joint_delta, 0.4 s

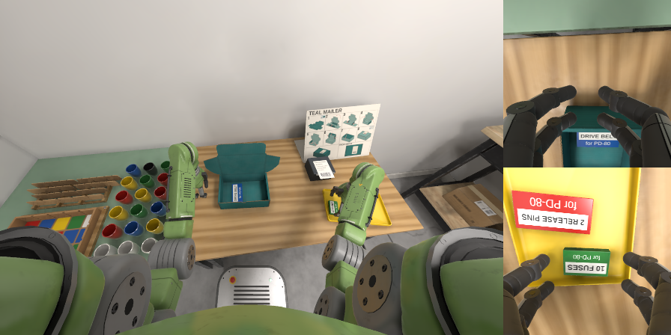R joints 31 -16 62 52 138 122 -68, 426 -409 59, -1 0 -100, -100 10 1, 85, tips 19 -51 147, 18 50 147, -18 51 147, -18 -50 147. L joints 5 -22 69 62 126 140 -55, 465 228 126, 0 0 -100, 100 6 0, 24, tips 19 20 147, 18 -20 146, -18 -20 147, -18 21 147. Torso joints 771. Base. Head 0 54. Camera 105 0 807, 58 0 -81, 0 -100 0

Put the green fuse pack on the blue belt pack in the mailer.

R498526429495545419547501t500500500i500500500m500500500r500500500 L500500500500500500500501t500500500i500500500m500500501r500500500 B500500500
